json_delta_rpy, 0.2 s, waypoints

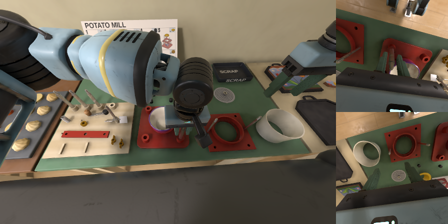R 392 -337 224, 0 -1 -100, 0 100 -1, 69. L 347 -63 99, -1 0 -100, 0 100 0, 26. Base. Head -4 56. Camera 194 -5 451, 55 -4 -83, -7 -100 0

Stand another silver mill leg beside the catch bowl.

{"right": {"position": {"x": -0.3, "y": 0.0, "z": 0.2}}, "left": {"position": {"x": 2.2, "y": 3.9, "z": 41.0}}, "head": {"pan": 0.0, "tilt": -0.1}}
